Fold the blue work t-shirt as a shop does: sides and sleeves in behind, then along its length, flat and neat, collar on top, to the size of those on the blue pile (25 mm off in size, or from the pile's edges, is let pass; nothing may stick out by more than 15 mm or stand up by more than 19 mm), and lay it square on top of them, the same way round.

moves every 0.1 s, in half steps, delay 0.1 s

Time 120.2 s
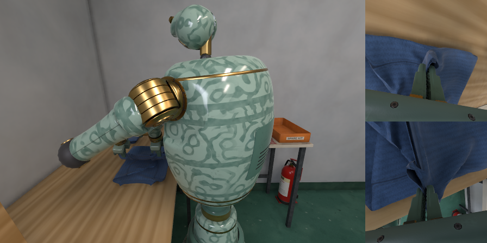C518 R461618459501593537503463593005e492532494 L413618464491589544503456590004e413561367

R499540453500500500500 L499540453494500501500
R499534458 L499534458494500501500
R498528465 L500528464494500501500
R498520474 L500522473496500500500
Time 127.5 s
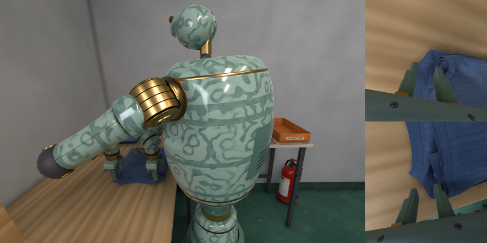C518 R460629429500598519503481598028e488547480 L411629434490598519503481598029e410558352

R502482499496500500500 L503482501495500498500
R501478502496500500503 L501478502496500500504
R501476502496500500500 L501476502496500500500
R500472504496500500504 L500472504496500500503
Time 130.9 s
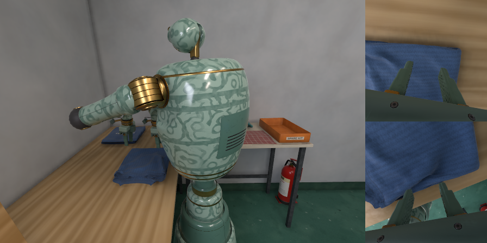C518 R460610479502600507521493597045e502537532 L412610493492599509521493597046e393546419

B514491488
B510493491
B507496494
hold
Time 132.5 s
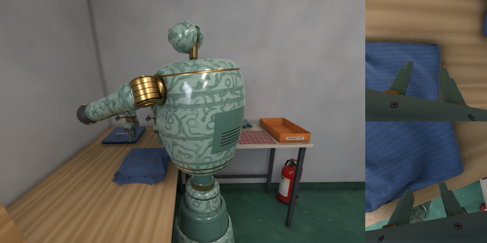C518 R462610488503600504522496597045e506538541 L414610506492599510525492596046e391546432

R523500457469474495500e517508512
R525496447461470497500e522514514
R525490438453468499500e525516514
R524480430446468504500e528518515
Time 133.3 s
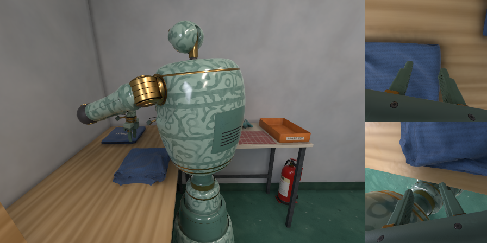C518 R470605465508584446481554582045e515543546 L414610506492599510525492596046e391546432

R479418448430498543500e549526518
R463410467435510550500e553526516
R448410490443522552500e554526515
R436416516452534553500e556526515
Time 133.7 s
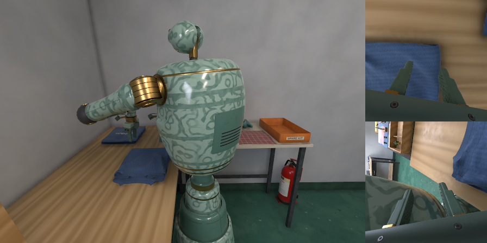C518 R466588454491549413458577548045e524548550 L414610506492599510525492596046e391546432

R430428543462548550500e560526513
R427444569476556545500e561524510
R431468590489562537500e560524508
R439494606503566525500e559522507
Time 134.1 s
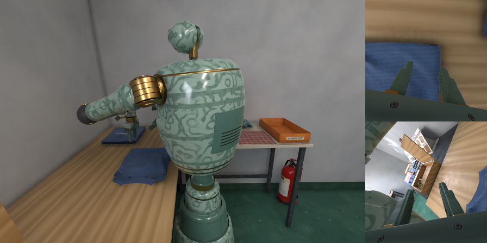C518 R452573462452515414445571543045e535552553 L414610506492599510525492596046e391546432

R451520618513566513500e560520504
R471542622523562502500e559516502
R490560619531554491500e556512501
R511578608537544480500e554510500
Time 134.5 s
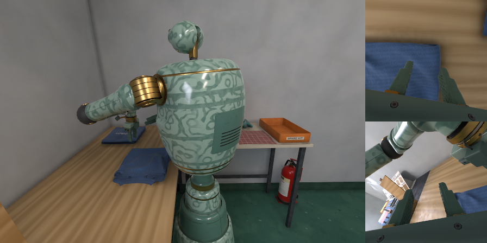C518 R442576485418513445463561570045e547556554 L414610506492599510525492596046e391546432

R528584598538536472500e550508498
R544586585535526467500e546506498
R554584569533518463500e541504498
R562580554531510463500e537504497
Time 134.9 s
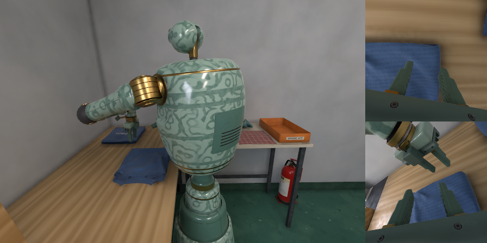C518 R446593506412539474493543590045e558557554 L414610506492599510525492596046e391546432

R564570540527502464500e532502497
R562560530522496467500e528500497
R557548521516494470500e523498497
R549538514513494476500e517498498
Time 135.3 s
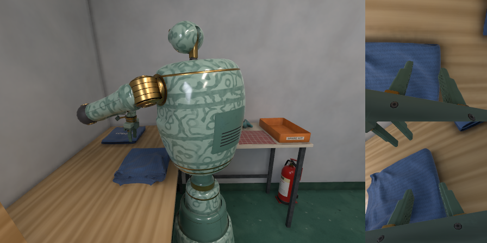C518 R459608515424564487504525597045e565558553 L414610506492599510525492596046e391546432

R539530507509496482500e513500498
R527520505505496487500e509500500
R514508502503498492500
R505502502
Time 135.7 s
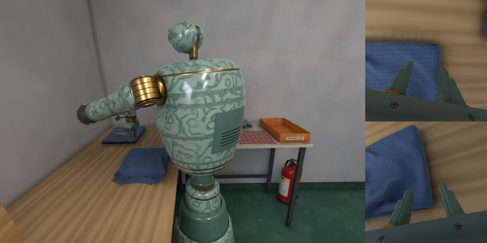C518 R468614517434574488503518598045e568558553 L414610506492599510525492596046e391546432

hold
hold
R498506496 L504510504496496506500
R496516493501500502500 L508522512494492514500e514496542
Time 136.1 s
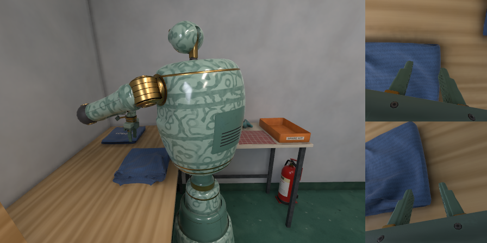C518 R468615517435575489503517598045e568558553 L414610506491599510525493597046e391547432

R495526489 L515536522491486522500e525488568
R491530487504500503500 L517544525486482527500e537484589
R490534485504500504500 L518548527484480530500e551486600
R493534486 L517546525484482530500e562492599
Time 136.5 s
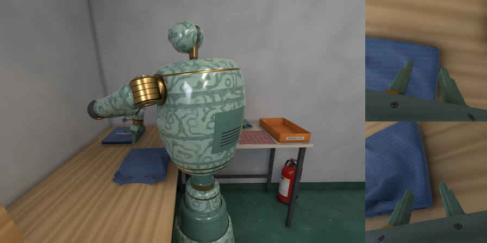C518 R467621515434575490503516599045e567561551 L417619510475597500515504599046e396545445

R495528489504500503500 L515536522488486526500e558492581
R496520491 L510526515494488519500e547492559
R497510495 L506514508496494511500
hold
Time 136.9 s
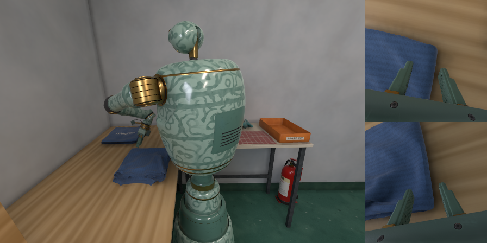C518 R466626513433574492503514599045e566567548 L419626514459591489503513599046e408543462

L502500499500500500500
hold
R499500498 L500500500
R499506498 L500506500
R500514496 L500516500500500500497
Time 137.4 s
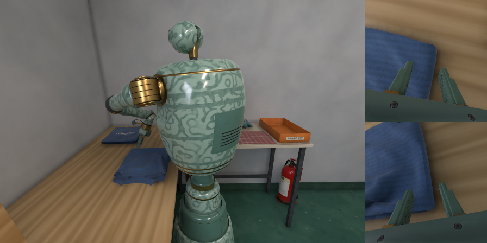C518 R465626513433574492503514599045e566567548 L420626514459590489503514599046e410543464

R500524496 L501526502e512510505
R499532494500500500497 L500532504
R499534494 L500534504
R499534494 L499532503
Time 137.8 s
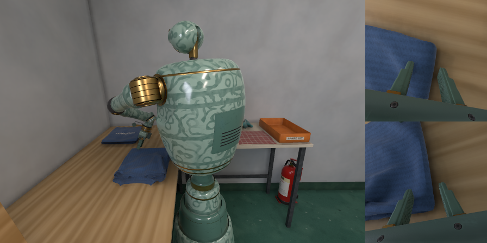C518 R465631512433574491503514599044e565569546 L420631515459590488503514599043e412546465

R499526494 L499526503
R500520496 L501520502
L503512501
hold
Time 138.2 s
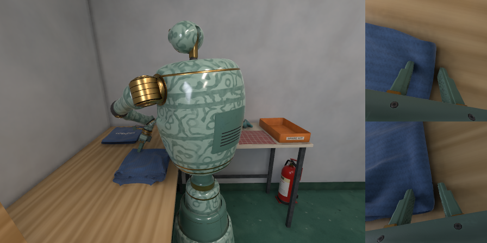C518 R465636511433573491503514599042e564572544 L420637516459590488503514599043e414550465

hold
hold
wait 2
R500506500499500498495 L500504500497500499494
R500504500497500499491 L500504500495500498490
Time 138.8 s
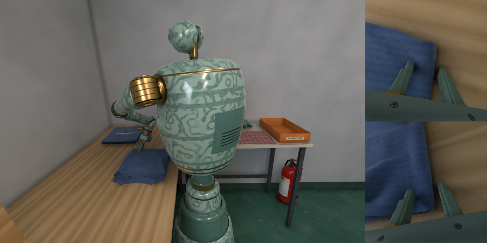C518 R465636511432573491503514599042e564572544 L420637516458590488503514599043e415550465

R500504504495500498500 L501504502495500498500
R501504506495500498495 L499504503496500500495
R501504506495502498500 L499504503496500500500
R500504504496502500496 L499504503496500500495
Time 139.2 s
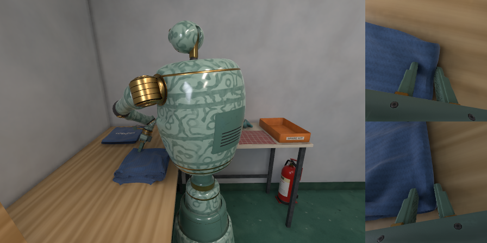C518 R465636511432573488502519598029e564571545 L420637516459590485503518598029e417550467

R501504506497500499500 L499504503496500500500
R501506506497500499495 L499504503496500500495
R501506506495500498500 L499504503496500500500
R500504504495500498494 L501504502495500498494
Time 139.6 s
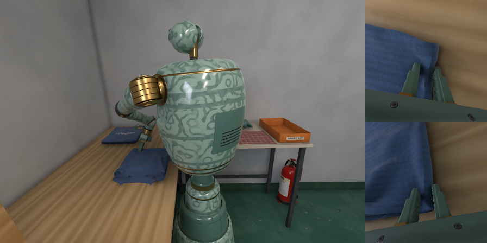C518 R465636511432572486503522597022e564570545 L420637516458589481503522598022e419550468

R500504504495500498500 L501504502495500498500
R502506504495500498495 L500506500496500500494
R502506504 L498504501496500500500
R500506504496500500493 L498506501494500501493
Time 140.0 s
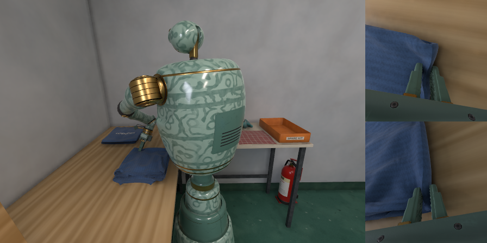C518 R465636511432571482502527596015e564568547 L420637517459588477503526597015e421550470

R500506504495500498493 L498506501494500501493
R502508504495500498495 L500508500495502498495
R502506504496500497495 L500508500495500498495
R502508504496502497495 L498508501496500500500
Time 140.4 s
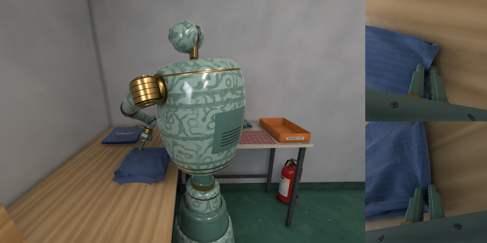C518 R465636512432570479502531595009e563567548 L420636517458587473503530595009e424551472

R500508504496502497495
R499506503499500498500
hold
hold
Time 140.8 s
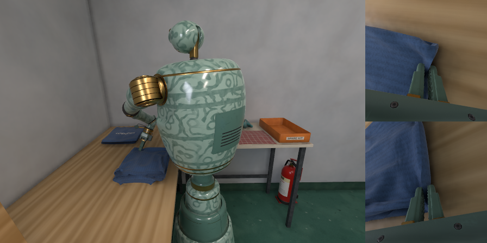C518 R465636512432569477503533594008e563566548 L420636517458586471502533594008e426551473

R502508504
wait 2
R501500502 L498500501
R501490502 L497490499
R502476504 L497474499502500499500
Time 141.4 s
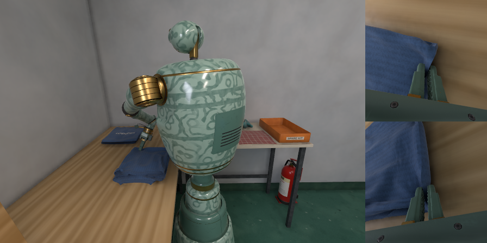C518 R465635512432570477502533594008e563566548 L420636517458586471503533594007e426551473

R502460504504500498500 L497458499
R501444502 L500442500504500498500
R500432500503500501500 L502432499504500498490
R498428501504500500500e509474513 L500426500504500500500
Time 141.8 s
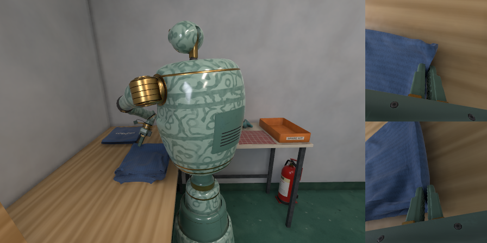C518 R465626512433571479503531595007e564562551 L420626517459587473503531595006e420545472

R498428501504500500500 L498426501503500501500
R496428500504500500500 L495426503504500500500
R492428502504500500500 L495428503
R490428503504500500500 L490428503504498500500
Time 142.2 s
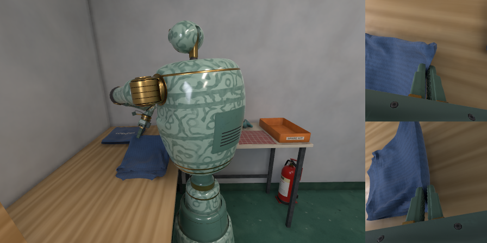C518 R464611513432571481503528596007e565557554 L419611517458588476503527596005e414533470

R488428504504500500500 L488428504504498500500
R487428502504500500500 L488428504504500500500
R487428502506500499500 L488428504504500500500
R487430502509500500500 L488428504509500500500
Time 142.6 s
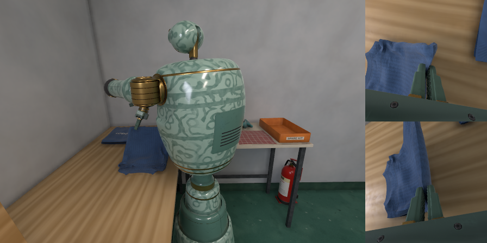C518 R462596514432572484503525597007e563549557 L416596518459589479503524597005e410523468

R487430504511500499500 L487430504511500499500
R485428505513500498500 L485430505513500500500
R483428506513498500500 L484430508513500500500
R483430506513498500500 L483430506512500501500
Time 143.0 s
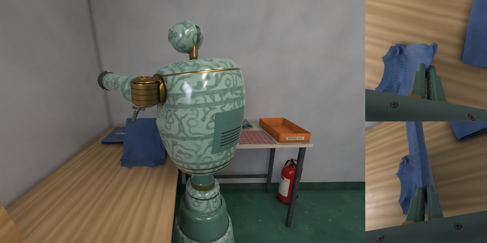C518 R459581515433573490503517599007e557540560 L413582519459590487503516599005e406513463

R483430506513500500500 L481430507511500499500
R481430507513500500500 L479430508513500500500
R479430506513500500500 L479430506513500500500
R477432507515500499500 L479432506516500501500
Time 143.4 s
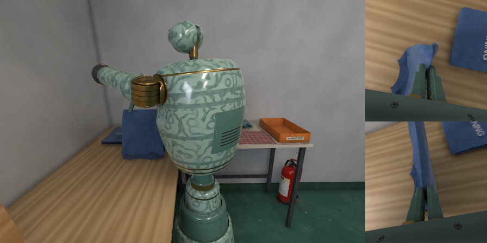C518 R455567517433574496503507600007e551529562 L409567521459591495503507600005e403505458

R474432506518500500500 L477434507518500500500
R474434506522500500500 L472434507522500500500
R471434505525500501500 L470434506524500499500
R470434506525500501500 L467434505525500501500
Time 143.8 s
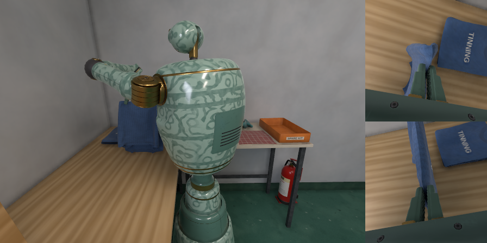C518 R449553518433574507502493600007e543517561 L404553523460591507503494600005e400499451

R468436507523502502500 L467438505525500501500
R470444506521500501500 L469444504522500500500
R473454504518500500500 L473454504518500500500
R481466503513500500500 L481468503513500500500
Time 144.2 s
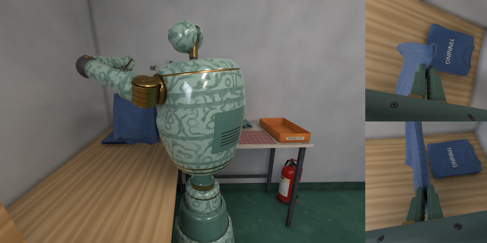C518 R443541520433572518503478598007e535506558 L397541524460589522503477597005e396496443

R487476502510500502500 L487478502509500500500
L496488500
R500496500
hold
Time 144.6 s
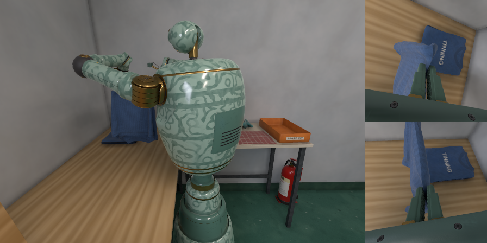C518 R440537520432570522503473596007e532501556 L395537524460588527503472596005e394496440

hold
hold
L500498500
hold
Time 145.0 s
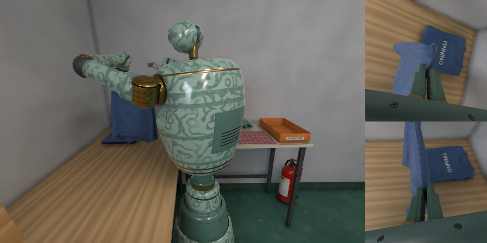C518 R440537520432570522503473596007e532502556 L395537525460588526503473596005e394496440

hold
hold
hold
hold
hold
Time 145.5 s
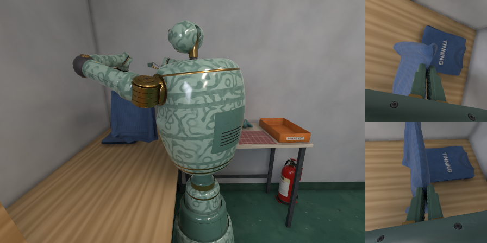C518 R440538520432570522503473596007e532502556 L395537525460588526503473596005e395496440

hold
B502499498
B506498494
B510497490
B515496486
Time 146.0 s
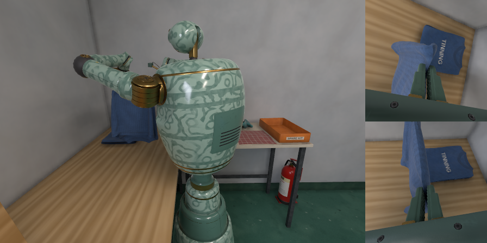C518 R441537522433570523504473596007e533502557 L395537527461588527504472596005e394496442

B518495482
B521494479
B523494477
B525493475
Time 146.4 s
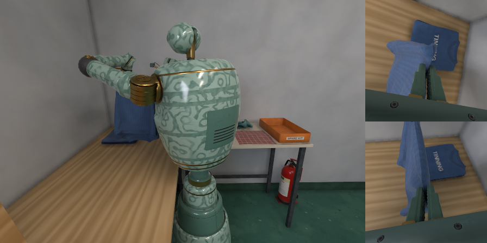C518 R442537534434570526509473596007e536502563 L397537541462588529509473596005e392496455

B525493475
B524493476
B523493477
B521494479
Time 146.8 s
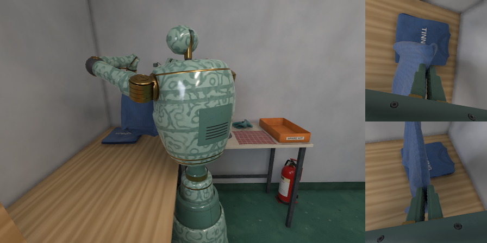C518 R445538549436570531516473595007e541502571 L401538560464588531516473595005e389496474

B518495482
B514496486
B510497491
B505499495
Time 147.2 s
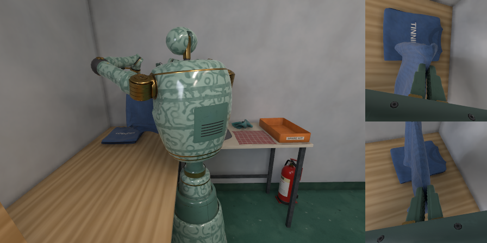C518 R448538560437570534520473594007e545502577 L404538572466588533521473594005e389496488

hold
hold
hold
hold
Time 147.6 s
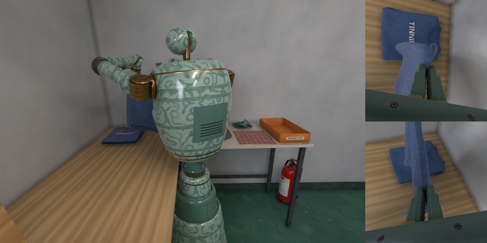C518 R449537560438570534521473594007e545502578 L405537573466588534521472594005e388496490

hold
R493498504504498500500 L494498501504498500500
R484498508509498500500 L483498502509498500500
R472498516513496500500 L469498504513496500500
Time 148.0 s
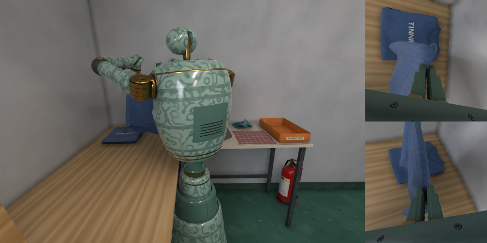C518 R448537561437570535520471594007e545502578 L404537573466587535520471593005e388496490

R462496523517494498500 L457498508517494498500
R452494533522490500500 L446496513523490497500
R444494536527488500500 L437494518528490497500
R439496539529488499500 L435496521529490499500
